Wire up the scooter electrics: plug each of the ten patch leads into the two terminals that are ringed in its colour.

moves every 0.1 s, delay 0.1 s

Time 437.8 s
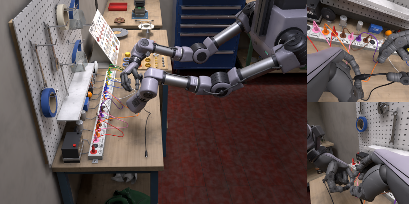C534 R469705582527571435419479445022t515528624i522566625m505565625r489540566l473538559e556683634 L475721572520562576584449520001t515466608i522445609m505455562r488457555l472460551e568681549

R501501499
R504506496497503502500
R508512492494505504500
R512516490494506504500
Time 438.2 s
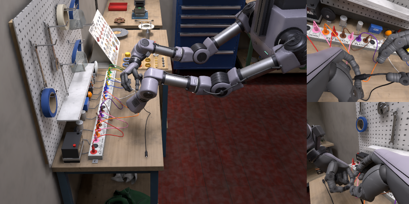C534 R469706581525570434419478446022t515528624i522566625m505565625r489540566l473538559e557685634 L475721572520562576584449520001t515466608i522445609m505455562r488457555l472460551e568681549

R511516488495505503500
R507513489
R504511490i500499500m500499500
R502507492t500504500i500495500m500496500
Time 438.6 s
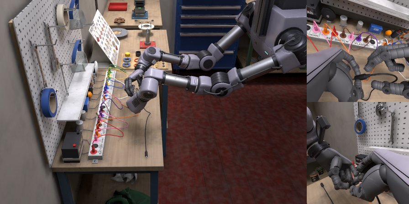C534 R473712577517567428417471453022t515528624i522566625m505565625r489540566l473538559e565693632 L475721572520562576584449520001t515466608i522445609m505455562r488457555l472460551e568681549

R501506494
Rt500504500i500495500m500496500
Rt500504500i500495500m500496500
Ri500495500m500496500
